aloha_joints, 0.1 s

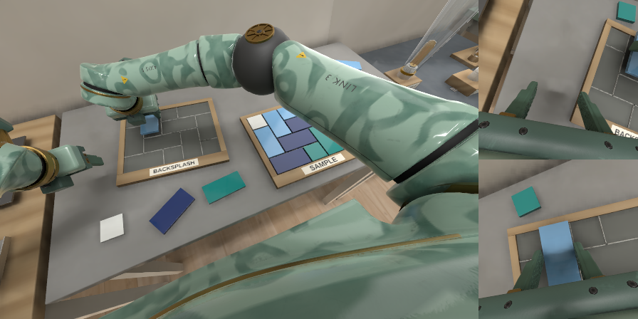R joints 96 -9 -103 59 -141 85 59, 614 76 46, 49 -5 -87, -13 -99 -1, 49. L joints 78 59 -80 131 -164 99 45, 480 239 70, 51 3 -86, 6 -100 0, 66. Torso joints 294. Base. Head -23 59. Camera 146 -26 454, 47 -20 -86, -39 -92 0
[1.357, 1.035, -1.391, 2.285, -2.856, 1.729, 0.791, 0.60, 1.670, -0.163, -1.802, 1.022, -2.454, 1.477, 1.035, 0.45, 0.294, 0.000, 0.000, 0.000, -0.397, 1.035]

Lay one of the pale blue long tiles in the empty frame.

[1.357, 1.035, -1.391, 2.284, -2.856, 1.729, 0.791, 0.60, 1.658, -0.165, -1.806, 1.012, -2.458, 1.466, 1.037, 0.41, 0.294, 0.000, 0.000, 0.000, -0.397, 1.035]
